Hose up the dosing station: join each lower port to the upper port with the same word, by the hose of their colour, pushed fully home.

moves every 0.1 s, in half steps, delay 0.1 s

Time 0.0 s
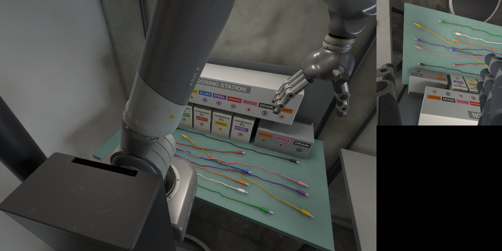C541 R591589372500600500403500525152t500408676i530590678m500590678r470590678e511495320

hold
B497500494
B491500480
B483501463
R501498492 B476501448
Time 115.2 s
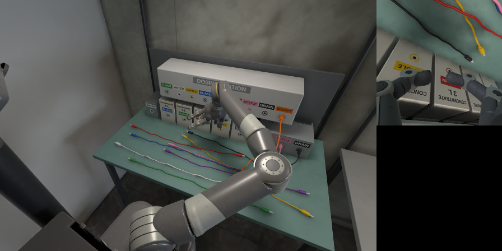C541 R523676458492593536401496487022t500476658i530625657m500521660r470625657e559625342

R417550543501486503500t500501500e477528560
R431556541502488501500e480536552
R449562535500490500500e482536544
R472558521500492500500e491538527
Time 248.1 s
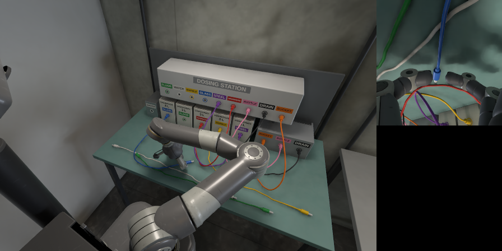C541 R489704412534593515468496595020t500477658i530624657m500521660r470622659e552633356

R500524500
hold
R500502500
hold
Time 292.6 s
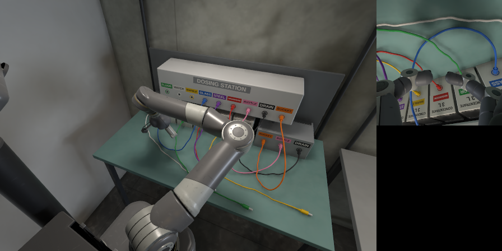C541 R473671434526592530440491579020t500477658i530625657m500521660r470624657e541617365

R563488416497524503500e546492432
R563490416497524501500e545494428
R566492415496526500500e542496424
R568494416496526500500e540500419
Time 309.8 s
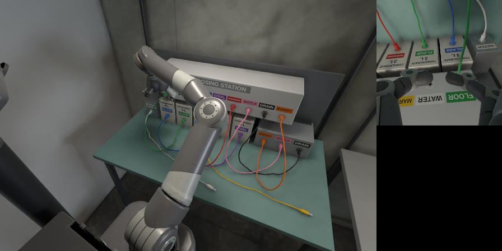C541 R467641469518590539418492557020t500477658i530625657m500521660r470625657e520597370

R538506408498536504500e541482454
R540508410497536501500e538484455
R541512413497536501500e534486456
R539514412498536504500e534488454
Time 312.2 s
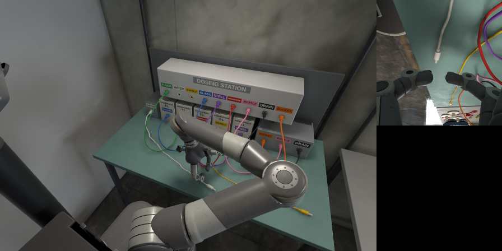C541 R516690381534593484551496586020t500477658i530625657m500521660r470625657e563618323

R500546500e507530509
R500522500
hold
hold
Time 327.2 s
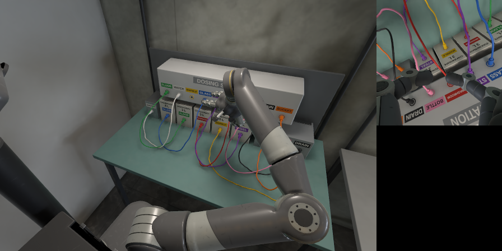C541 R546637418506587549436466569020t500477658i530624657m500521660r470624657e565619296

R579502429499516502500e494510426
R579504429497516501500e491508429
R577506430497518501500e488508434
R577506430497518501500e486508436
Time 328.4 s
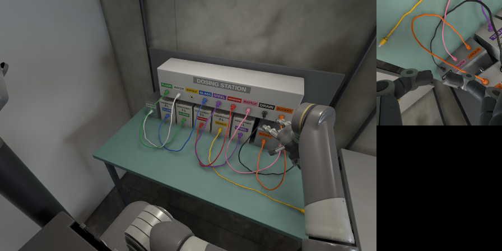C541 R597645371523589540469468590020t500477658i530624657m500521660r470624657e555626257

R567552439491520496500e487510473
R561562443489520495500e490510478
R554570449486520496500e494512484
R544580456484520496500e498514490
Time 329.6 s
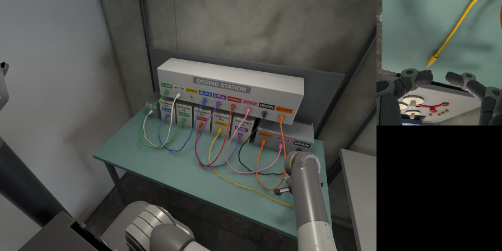C541 R615695350537593505499495600020t500477658i530624657m500521660r470624657e556637255

R497506501500500500500
hold
hold
hold
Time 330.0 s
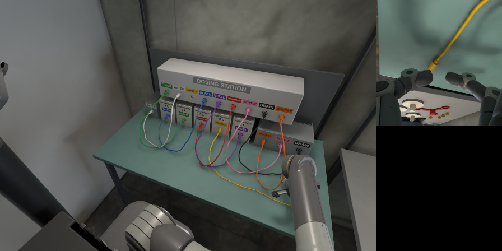C541 R615697350537593504499496600020t500477658i530624657m500521660r470624657e556637255

R499516502500504500500
R498532504500510500500
R496542505500512500500e509526510
R496540505500510500500
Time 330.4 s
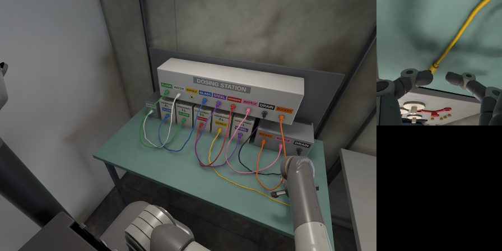C541 R614701351537593503504496600020t500477658i530624657m500521660r470624657e557640256

R497532503
R497524501
R500512500
Ri500502498
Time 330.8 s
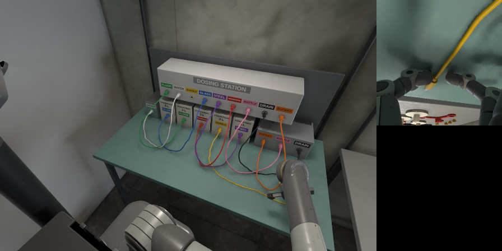C541 R614707351538593501507496600020t500478657i530625657m500521660r470624657e557643256

hold
hold
Rt500504501i500499501m500495500
hold
Rm500495500
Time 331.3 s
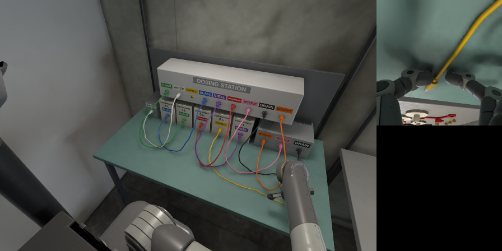C541 R614708351537593501507496600016t500479657i530626655m500519660r470624657e557643257

Rt500503500m500495500
Rt500503500m500495500
Rm500495500
Rt500503501m500495500
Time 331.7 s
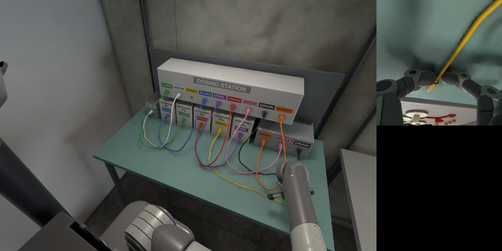C541 R614708351537593501507496600006t500483657i530626656m500512660r470624657e557643257

Rt500503501m500495500
Rt500499501m500495500
Rm500495500
Rt500498500m500494499
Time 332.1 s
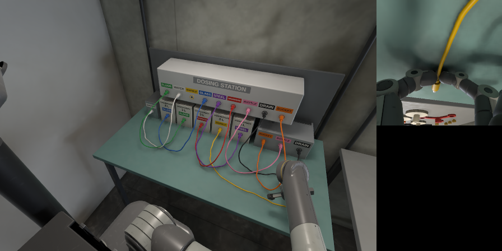C541 R614707351537593502507496600002t500484658i530626656m500509661r470624657e557643256

Rm500494499
Rt500508497i500497502m500488493r500497503
Rt500516492i500494505m500478484r500494505
Rt500522487i500493506m500470475r500493506
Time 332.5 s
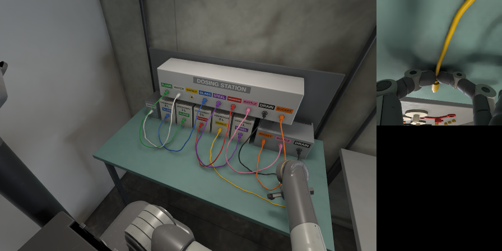C541 R614708351537593502507495600000t500484657i530624657m500506660r470622659e557643257

Ri500493506r500492506
Rt500520487i500493506r500492506
Rt500520487i500493506r500492506
Ri500492506r500492505
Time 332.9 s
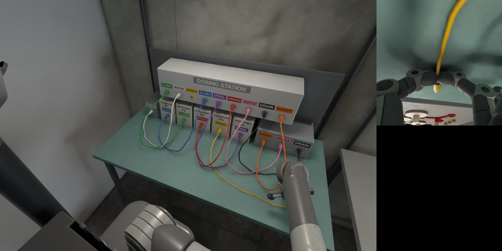C541 R614708352537593502507495600000t500486657i530623658m500506660r470613666e557643256

Rr500492505
R501492498t500520487i500492506m500469475r500492505
R499472497r500492505
R499458497i500492506r500492505e500472506
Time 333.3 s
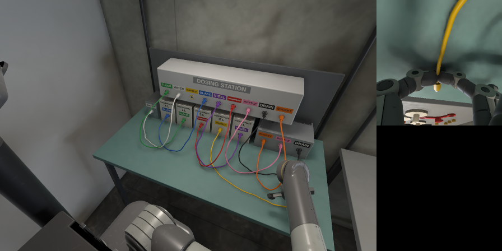C541 R614705351537593502507495600000t500486658i530617663m500506660r470603672e557641256

R500454500t500518489i500492505m500472479r500493504e500474506
R501466503t500515491i500492505m500477483r500493503e500482504
Rt500512494i500492505m500481488
R500498500t500511494i500492505m500483489
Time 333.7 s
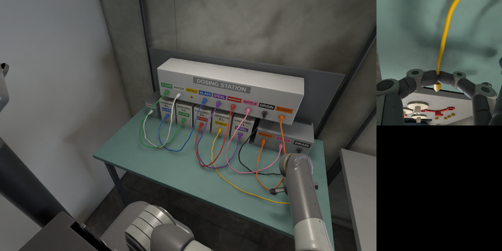C541 R614698351537593502507496600000t500486658i530608669m500506661r470594677e557637257

Ri500492505r500498500
Ri500492504r500499500
Ri500491504
Ri500493503r500501500
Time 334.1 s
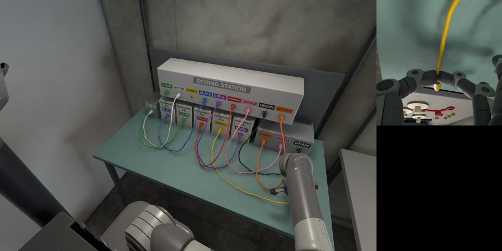C541 R614698351537593501507496600000t500485659i530598674m500506661r470593677e557637257

R499492497
R499474491501500498500
R499452476505496498500r500501500
R495434455510492498500e463490443
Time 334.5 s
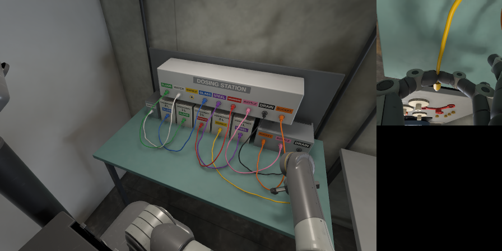C541 R614692349538592503506494600000t500485659i530594676m500506661r470594677e555635254

R490424442510488496500t500513492m500480486e452500428
R478418450512484496500t500515491m500477484
R461418469512482496500t500517489m500474481
R443420491511482494500t500519488m500472478r500500499e459490457
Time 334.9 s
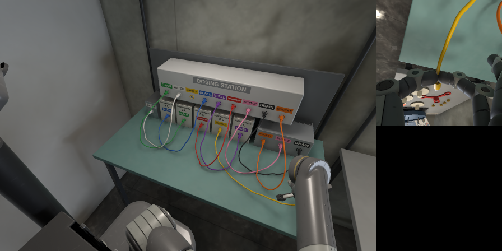C541 R608675339540590516494485599000t500486659i530594676m500506661r470595677e543633239

R430426512511482494500t500521486m500469475e471496471
R422434526509484495500t500521485m500468473e485496485
R419440533508484497500e495496496
R418444542508484497500t500521485e503494503
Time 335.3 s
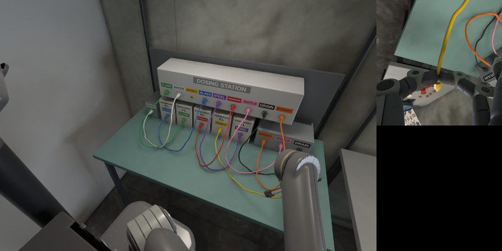C541 R592659344542586528480479596000t500486658i530594676m500506661r470594676e539632234

R418448546508484497500e507488509
R416452550508484497500e513488516
R417454554507482499500e522488526
R418458557507482499500e527488533
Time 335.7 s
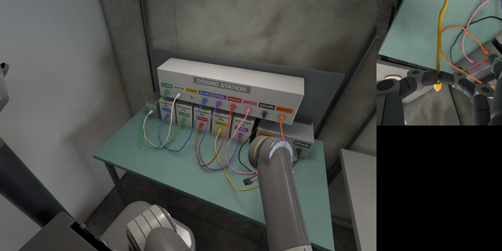C541 R573648355541583538468474591000t500486658i530594676m500506661r470595676e541629238

R418464561507482499500e531484541
R419468564504482500500e535478551
R420470566504482500500e538478559
R423474570504484500500e538474566
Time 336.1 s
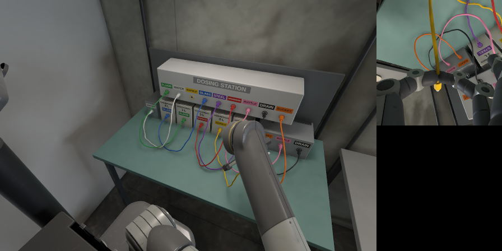C541 R556640369537581546456472585000t500486658i530594676m500506661r470595676e549624248

R422478572504484502500e538472574
R424482574504482502500e534472579
R427486576502482501500e532472580
R427488576502482501500e527472587
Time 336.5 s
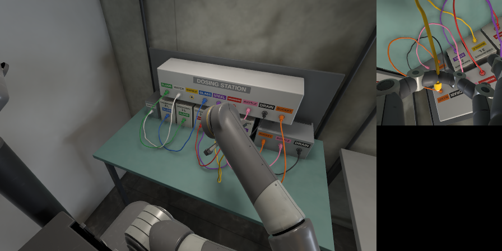C541 R539636385531580552445470578000t500486658i530594676m500506661r470595676e556617266

R428490578502480501500t500519487m500470476r500499501e522474592
R430492579503480499500t500521485m500467473e518476592
R431494582502480501500e515480595
R432496584502480501500e510484595
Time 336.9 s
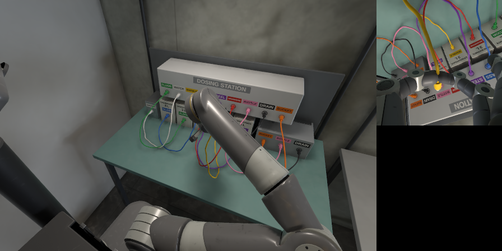C541 R523634403523580556435470569000t500486658i530594676m500506661r470594677e560610287

R437500584502478501500e505488593
R439504585502478501500r500501500e501494591
R442508588502476501500e498498594
R444512592500474500500e496504594
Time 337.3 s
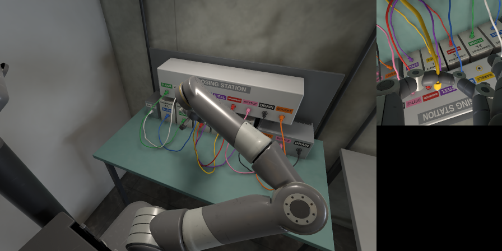C541 R511635420515580559425470559000t500486658i530594676m500506661r470595677e560607303

R447516591499474502500e492510592
R449518591499474502500e488514590
R453520593497474501500e484518591
R456524594495474502500e479522591
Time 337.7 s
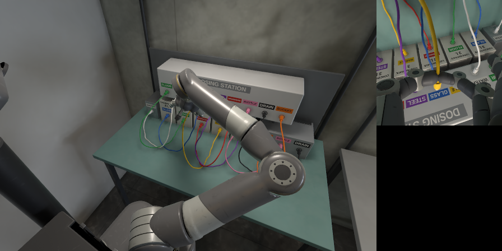C541 R497639443501581558414471543000t500486658i530594676m500506661r470595677e557609330

R466530592492474503500
R484536586490478504500
R497538575490484504500
R507536555491490505500
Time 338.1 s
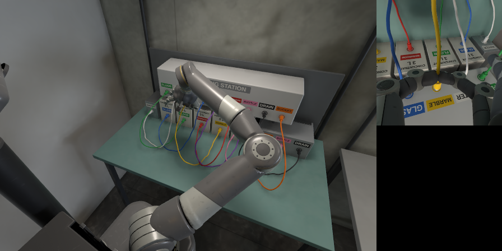C541 R492646462490586550409471530000t500486658i530594676m500506661r470595677e551612347

R512526533495496502500e495524528
R510512513m500468474e500514511
Rt500519487m500471477r500499500
R501498498502500501500t500516490i500496502m500475482r500497501
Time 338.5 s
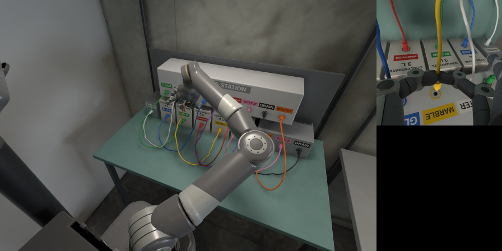C541 R493650466488587548409471529000t500486658i530594676m500506661r470595677e550615351

Rt500512492i500494503m500480486r500496501
Rt500511494i500497501m500482489
Ri500501500r500499500
Rt500511493i500503499r500502499
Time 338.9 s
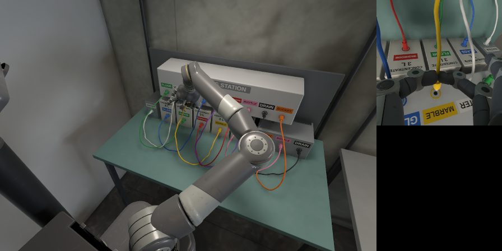C541 R493649466488587548409471529000t500486659i530590678m500506662r470591678e550615351

Ri500503499m500482488r500503499
Ri500502499
R501500503
R509496510
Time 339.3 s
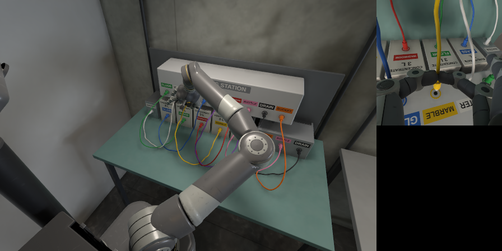C541 R494649466488587548409471529000t500486659i530593677m500506662r470594677e550615351

R515494517
R512498518
R504504517r500501500
R501504518503502499500
